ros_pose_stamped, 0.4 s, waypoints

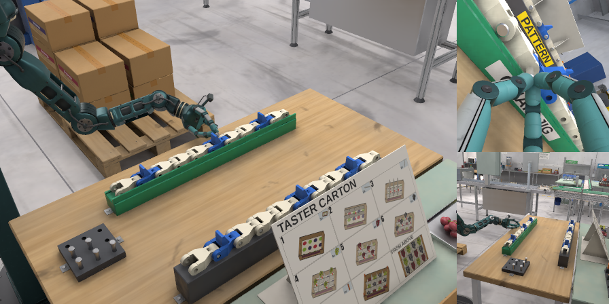R 548 -391 64, 1 -100 0, -87 -1 50, 1, tips 0 -8 153, 9 5 153, -7 4 153. Base. Camera -152 -1472 921, 46 66 -59, 80 -60 -4
pose: {position: {x: 0.5476, y: -0.3907, z: 0.0636}, orientation: {x: 0.613, y: -0.351, z: 0.357, w: 0.611}}
gripper: {position: 0.0010}
thumb: {thumb_x: 0.0000, thumb_y: -0.0083, thumb_z: 0.1530}
index: {index_x: 0.0087, index_y: 0.0050, index_z: 0.1528}
middle: {middle_x: -0.0070, middle_y: 0.0040, middle_z: 0.1532}
base: {forward: 0.0000, left: 0.0000, turn_left: 0.000}

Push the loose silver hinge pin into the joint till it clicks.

pose: {position: {x: 0.5478, y: -0.4098, z: 0.0640}, orientation: {x: 0.612, y: -0.352, z: 0.357, w: 0.611}}
gripper: {position: 0.0000}
thumb: {thumb_x: 0.0000, thumb_y: -0.0019, thumb_z: 0.1506}
index: {index_x: 0.0023, index_y: 0.0018, index_z: 0.1503}
middle: {middle_x: 0.0002, middle_y: -0.0001, middle_z: 0.1499}
base: {forward: 0.0000, left: 0.0000, turn_left: 0.001}
